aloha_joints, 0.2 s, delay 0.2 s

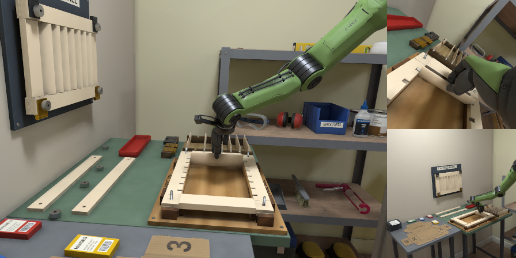R joints 13 38 52 -99 123, 298 -594 56, -13 -9 -99, -80 -58 16, 0, tips 15 39 124, 23 55 125, 6 54 125, -10 43 56. Torso joints 876. Base. Camera 1094 -77 364, -77 -60 -23, -62 78 4
[0.235, 0.668, 0.911, -1.726, 2.154, 0.00, 0.015, 0.039, 0.124, 0.023, 0.055, 0.125, 0.006, 0.054, 0.125, -0.010, 0.043, 0.056, 0.876, 0.000, 0.000, 0.000]

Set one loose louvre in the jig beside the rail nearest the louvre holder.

[0.246, 0.663, 0.881, -1.703, 2.148, 0.00, 0.017, 0.059, 0.116, 0.022, 0.045, 0.121, 0.005, 0.045, 0.120, -0.010, 0.043, 0.056, 0.876, 0.000, 0.000, 0.000]
